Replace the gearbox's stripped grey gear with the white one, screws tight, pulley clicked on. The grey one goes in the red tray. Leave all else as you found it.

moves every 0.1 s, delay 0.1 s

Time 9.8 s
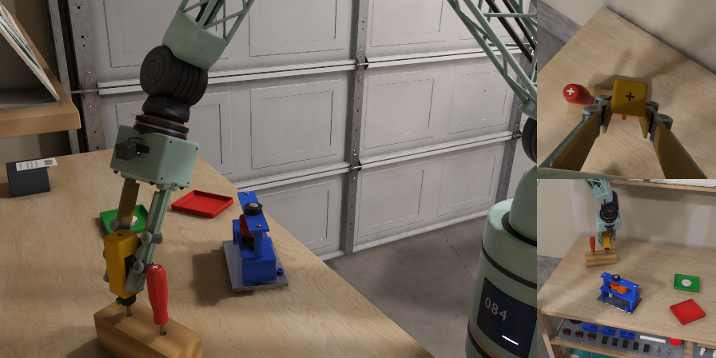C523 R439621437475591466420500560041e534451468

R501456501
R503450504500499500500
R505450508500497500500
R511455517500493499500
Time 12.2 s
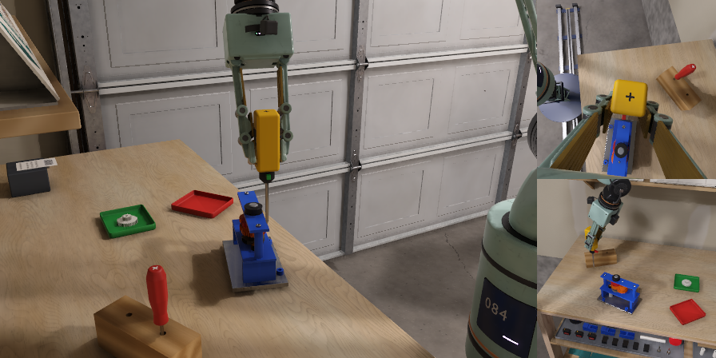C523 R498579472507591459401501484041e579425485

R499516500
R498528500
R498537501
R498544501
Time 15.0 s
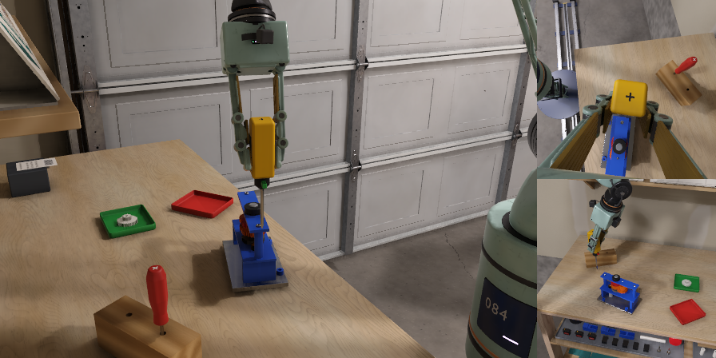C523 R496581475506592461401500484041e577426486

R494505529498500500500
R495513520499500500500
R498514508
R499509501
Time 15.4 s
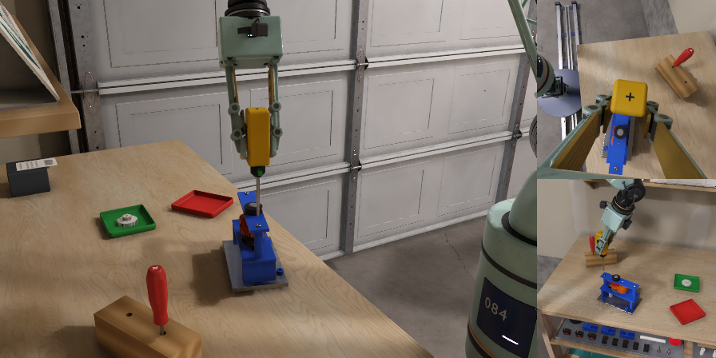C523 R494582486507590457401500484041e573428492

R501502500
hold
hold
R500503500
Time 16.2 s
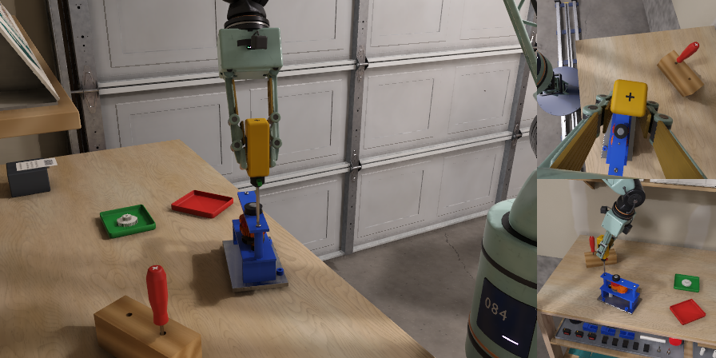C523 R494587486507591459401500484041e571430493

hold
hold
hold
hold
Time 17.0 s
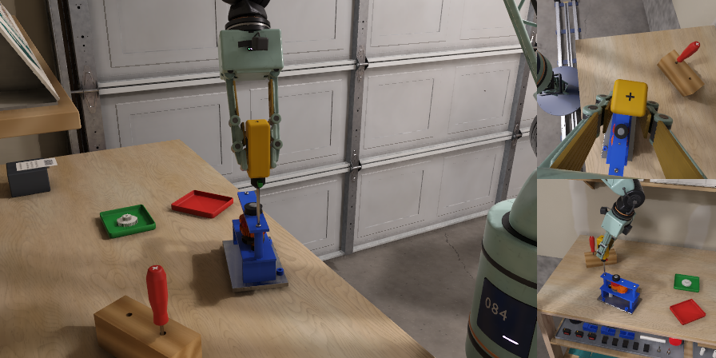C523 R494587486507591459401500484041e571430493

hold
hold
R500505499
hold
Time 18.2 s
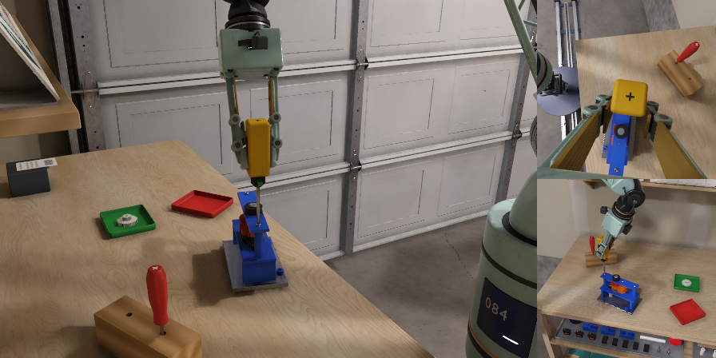C523 R494586486507591459401500484041e571430493

R500505499
hold
hold
hold
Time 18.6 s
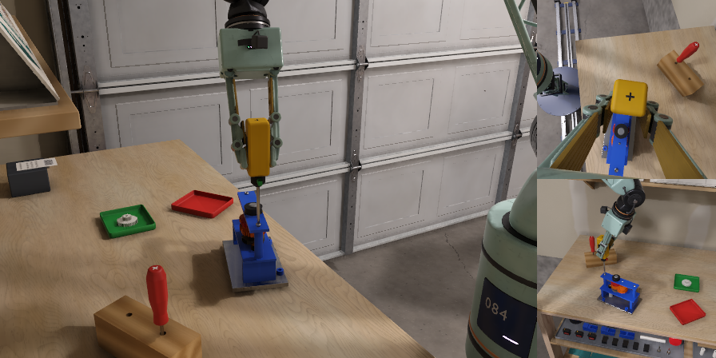C523 R494586486507591459401500484041e571430493

R500505499
hold
hold
hold
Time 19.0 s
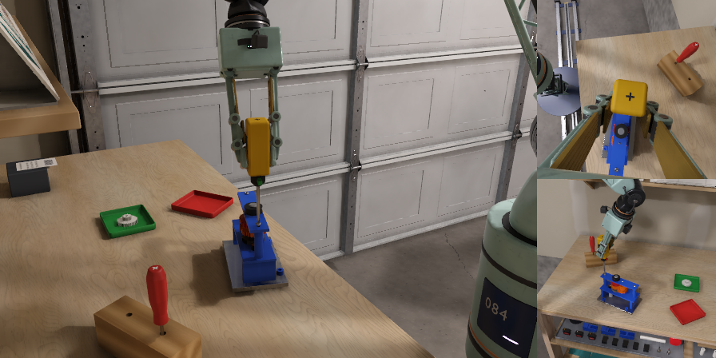C523 R494586486507591459401500484041e571429493

hold
R500505500
hold
hold
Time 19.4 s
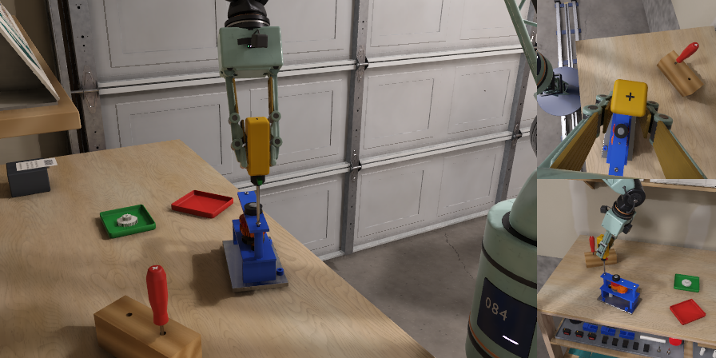C523 R494586486507591459401500484041e571429493

hold
hold
hold
hold
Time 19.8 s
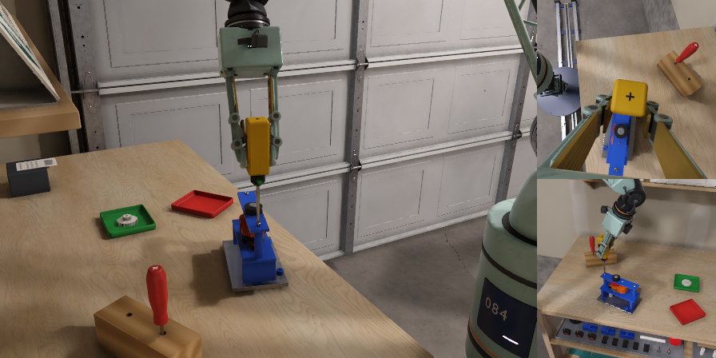C523 R494586486507591458401500484041e571430493

hold
hold
hold
hold
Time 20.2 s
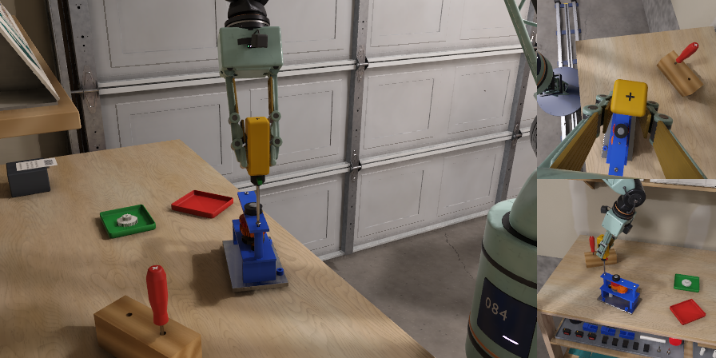C523 R494586486507591458401500484041e571429493

hold
hold
hold
hold
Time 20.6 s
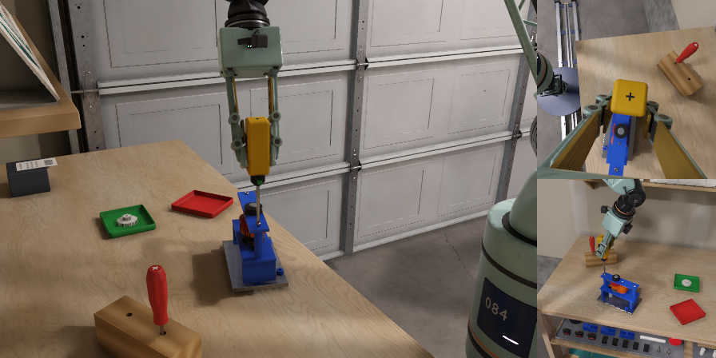C523 R494586486507591458401500484041e571429493

hold
hold
hold
hold
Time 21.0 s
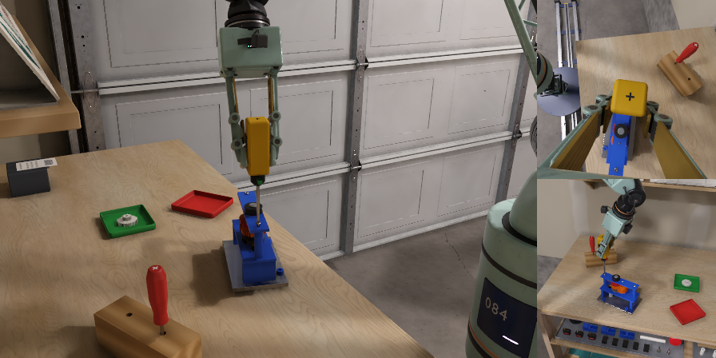C523 R494586486507591458401500484041e571429493

hold
hold
hold
hold
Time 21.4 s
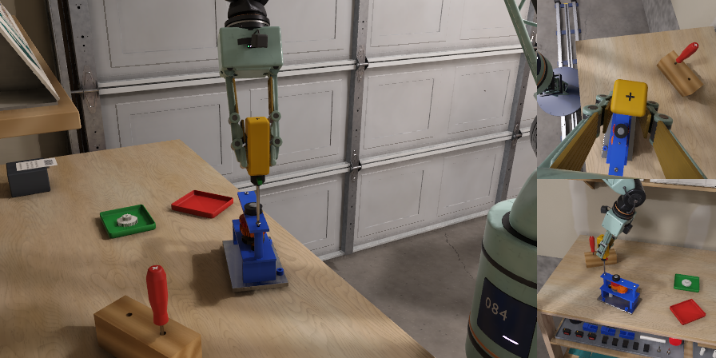C523 R494586486507591458401500484041e571429493

hold
hold
hold
hold
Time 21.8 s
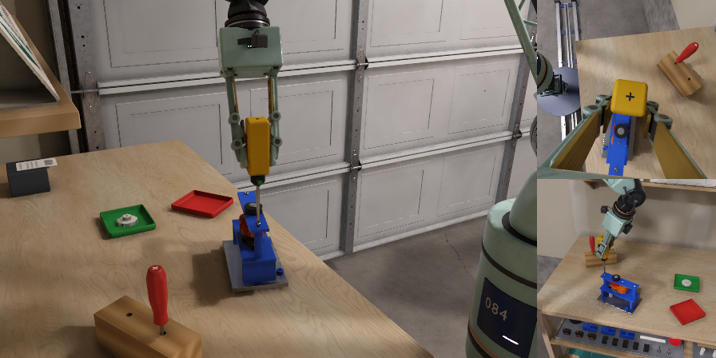C523 R494586486507591458401500484041e571429493

hold
hold
hold
hold
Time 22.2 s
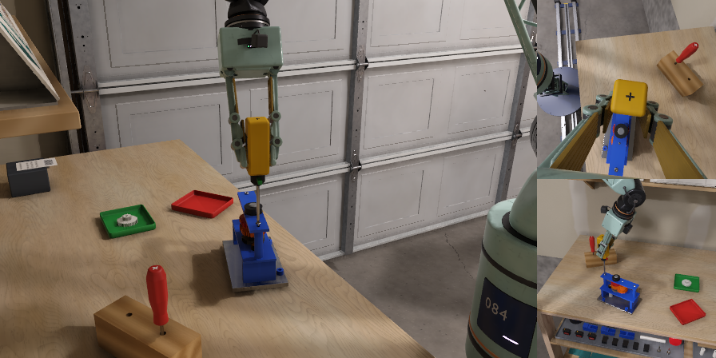C523 R494586486507591458401500484041e571430493

hold
R500504499
R500501499
R499498499
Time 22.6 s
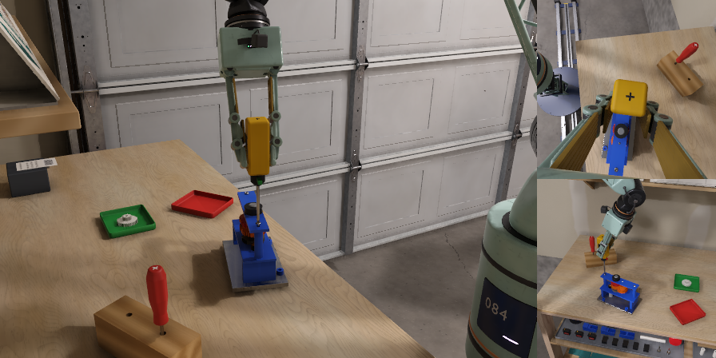C523 R494586486507591458401500484041e571430493

R497494499
R496490499
R496485502
R496481508
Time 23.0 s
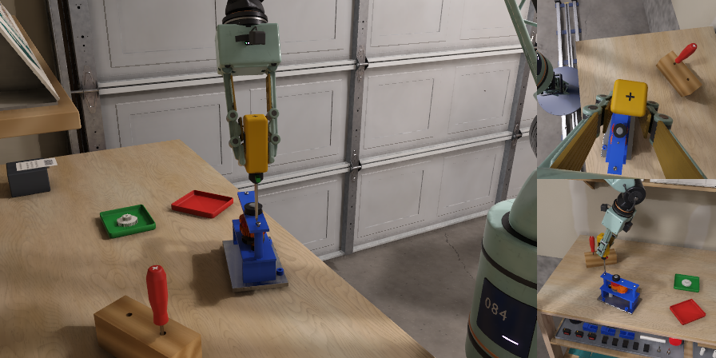C523 R493584486507591459401500484041e572429492

R495485522
R494494536
R492500546
R492501550
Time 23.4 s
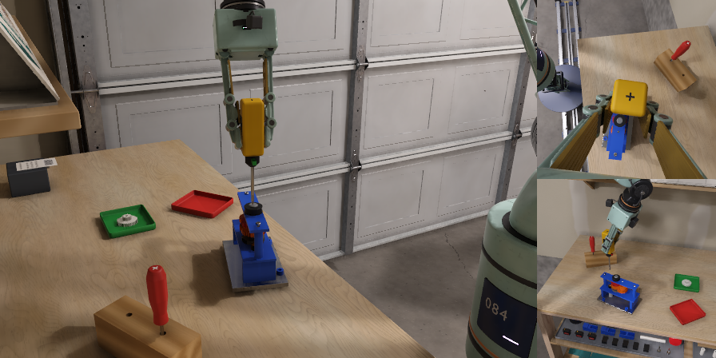C523 R491578495506591459401500484041e573429495

R493501552
R493501551
R493503546502500500500
R494506538
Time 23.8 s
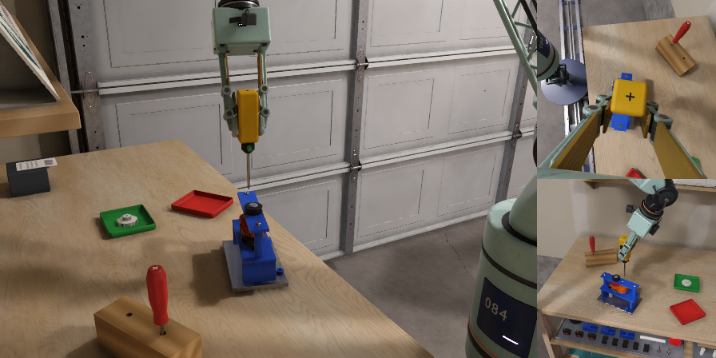C523 R489578514507590458401500484041e568434508

R496512523
R499515509
R500511501
R500503500
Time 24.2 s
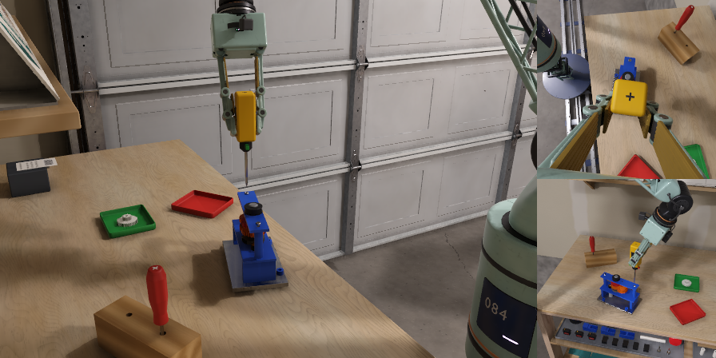C523 R487582528507590458401500484041e564438514

hold
hold
R500503498
R501507497
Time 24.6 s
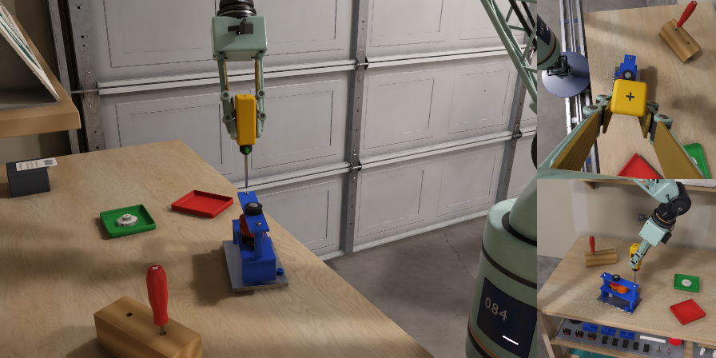C523 R487584528507591459401500484041e564438514

R501508498
R500505500
R500504500
R499504500
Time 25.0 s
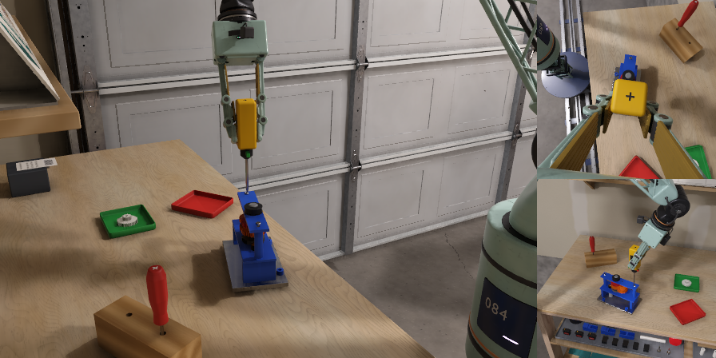C523 R488586527507591459401500484041e563438514

hold
hold
hold
hold
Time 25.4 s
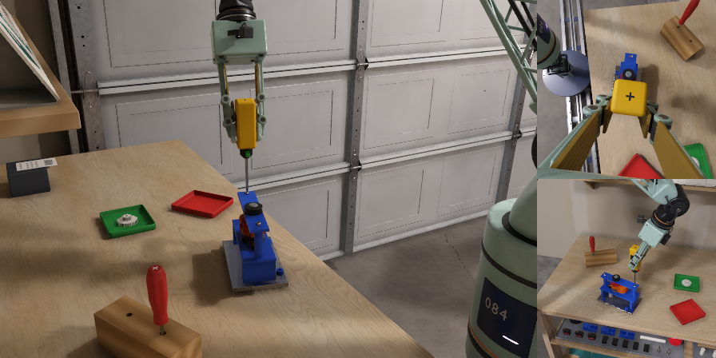C523 R487586528507592460401501484041e564438514

R501505499
hold
hold
hold
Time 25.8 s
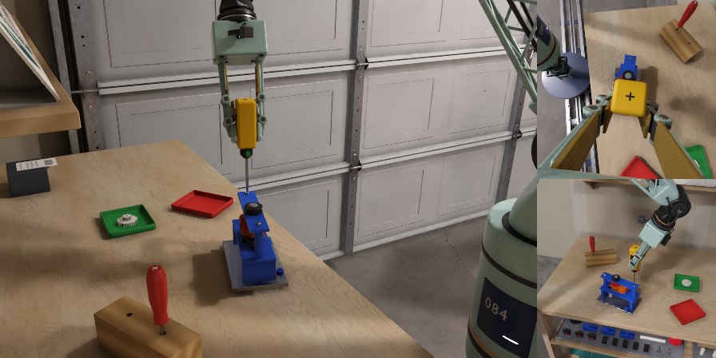C523 R487586528508591459401501484041e563439515

hold
R501505499
hold
R500506498
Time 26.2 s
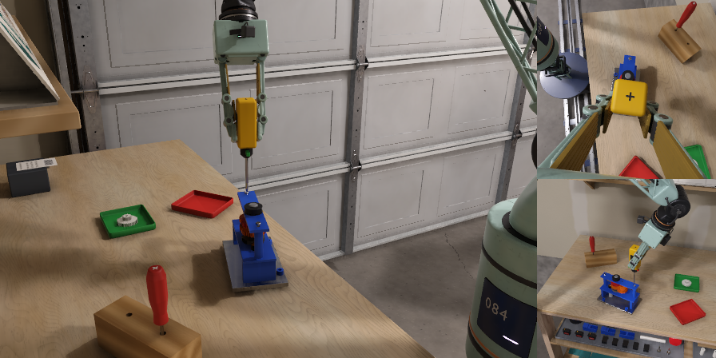C523 R488586528507591458401501485041e563439515

R502506498499500501500
R501506499
hold
hold
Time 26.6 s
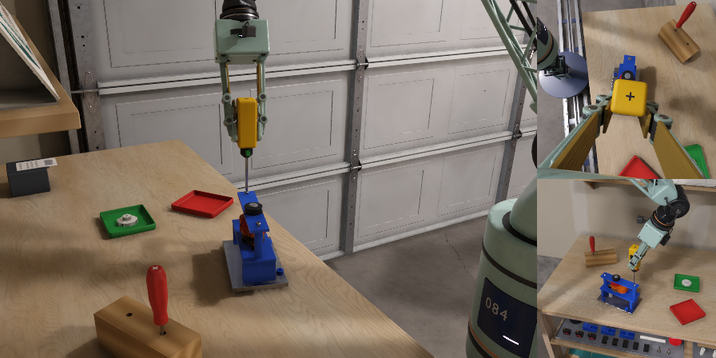C523 R488585528507591458401500485041e564438515

hold
R502506499
hold
hold
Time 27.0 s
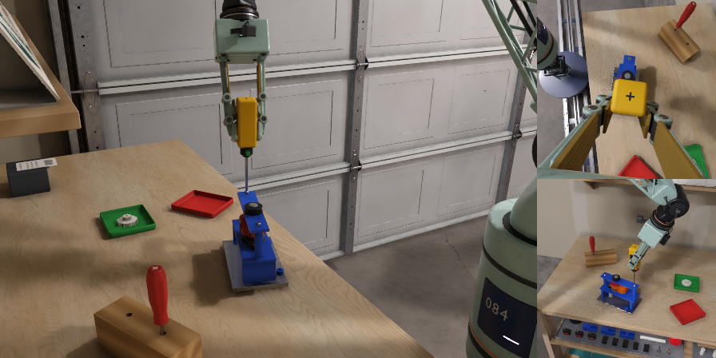C523 R488585527505591459401498485041e564438514

hold
R503506498
R500506500
hold
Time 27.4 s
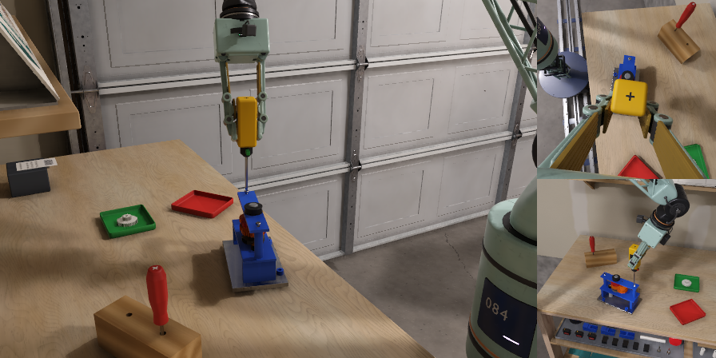C523 R488585527506591458401500485041e564438514

hold
R500505500
hold
hold
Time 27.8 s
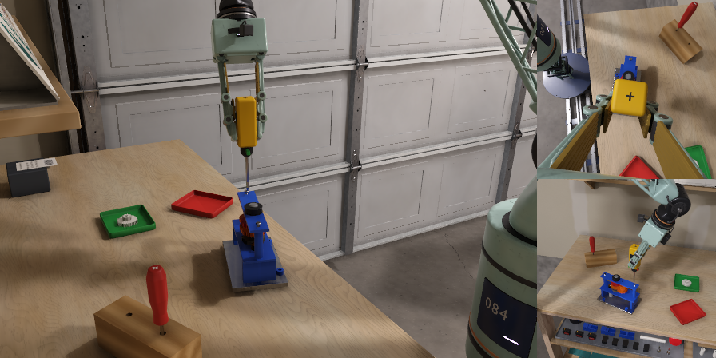C523 R488585527507591459401501484041e563438514

hold
hold
hold
hold
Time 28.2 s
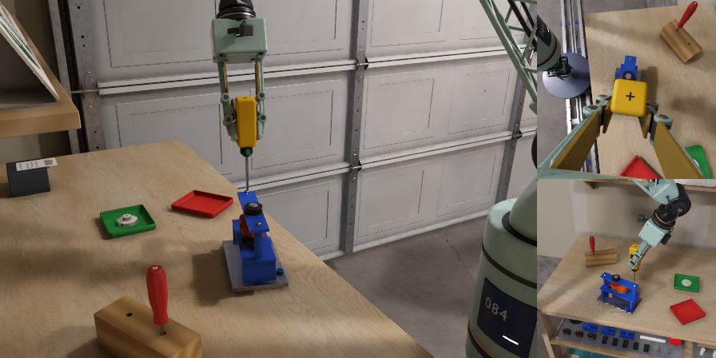C523 R487585527507591459401501484041e563438514

hold
hold
hold
R500506499
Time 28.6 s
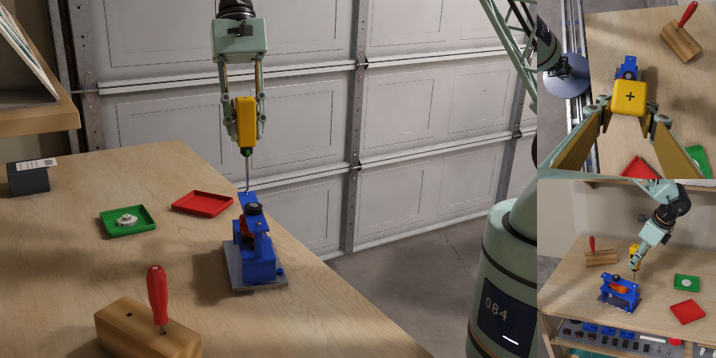C523 R487585527507591459401501484041e563438514

hold
R500505500
hold
hold
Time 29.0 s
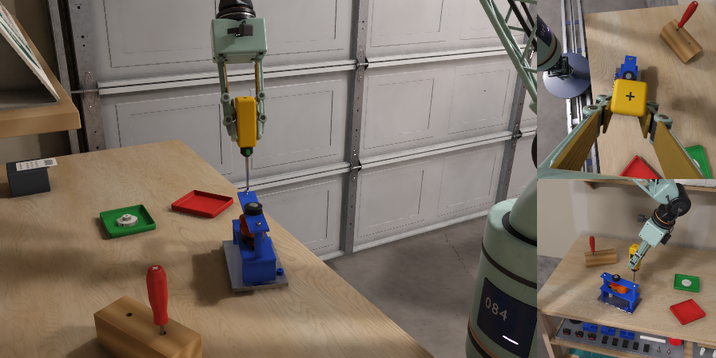C523 R487585527508591459401501484041e563438514

hold
hold
hold
hold
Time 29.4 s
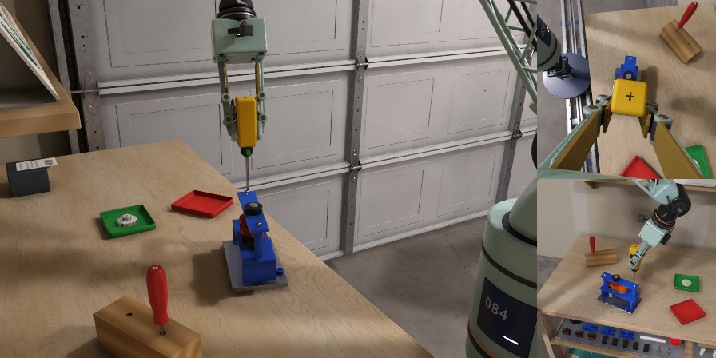C523 R488585527507591459401501484041e563438514

hold
hold
hold
hold
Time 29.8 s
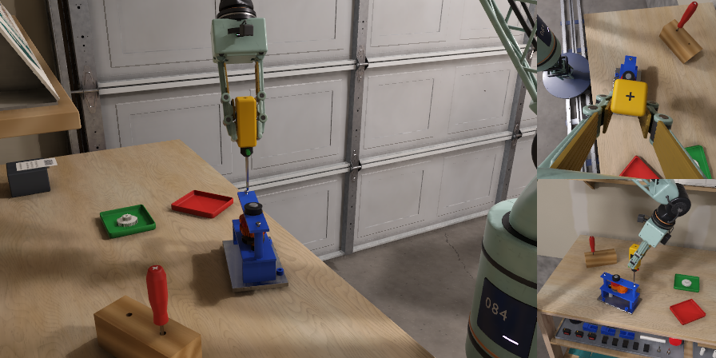C523 R488585527507591459401501484041e563438514

hold
hold
hold
hold
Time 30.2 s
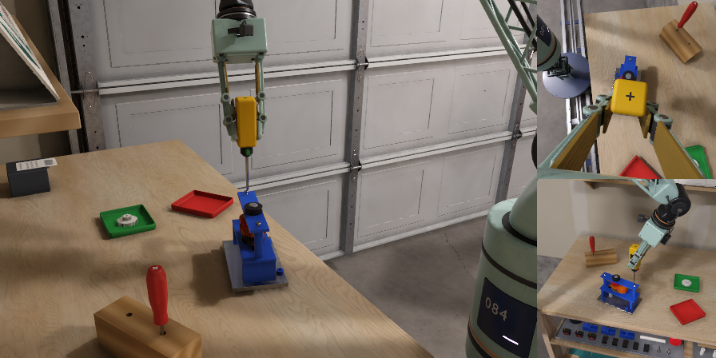C523 R488585527507591459401501484041e563438514

hold
R499502500
R498498499
R496494499
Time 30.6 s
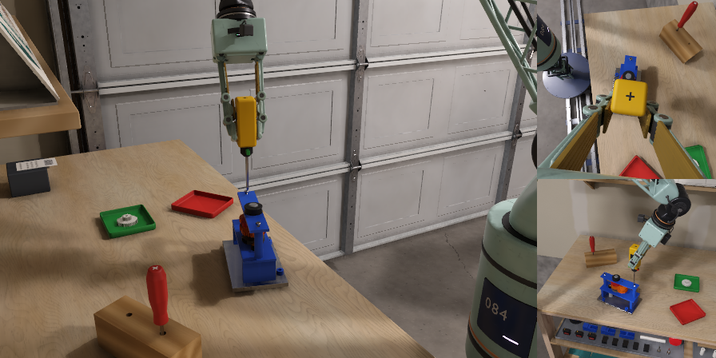C523 R487585527507591459401501484041e563438514

R496490499
R496484503
R496481509
R497488524
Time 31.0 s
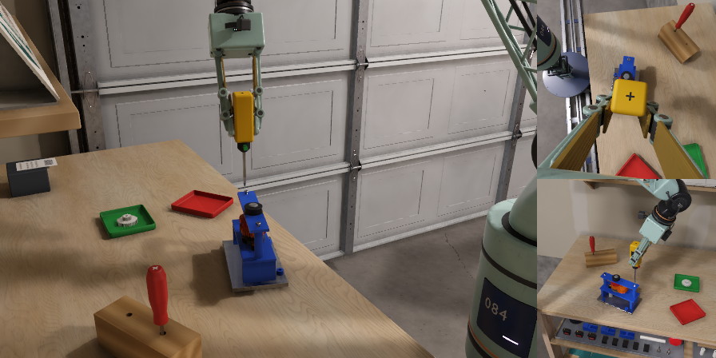C523 R486581527507591460401501484041e565437513

R497501535
R497517532
R498530520499500499500
R499542509
